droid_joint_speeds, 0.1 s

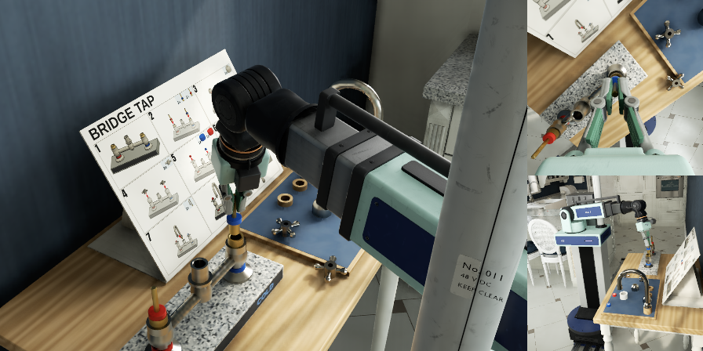R joints -72 97 24 47 -7 -79 -158, 259 560 182, 21 25 -94, 77 -64 0, 7. Torso joints 692. Camera -357 144 724, 72 42 -55, 51 -86 0

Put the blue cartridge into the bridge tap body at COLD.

[0.01, -0.04, 0.001, 0.001, 0.00, 0.04, 0.00, 1.00, 0.000]
